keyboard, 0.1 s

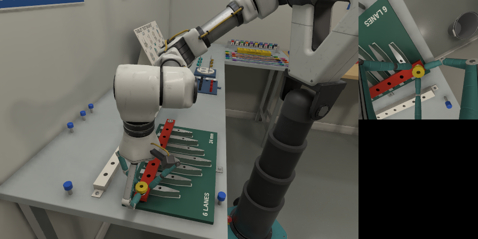R -65 443 334, -1 100 0, -95 -1 -32, 34, tips 0 -24 168, 20 11 167, -21 11 167. Base. Camera 473, 4 54 84, 100 -7 0

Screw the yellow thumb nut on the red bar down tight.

> q12 middle 0 1 0
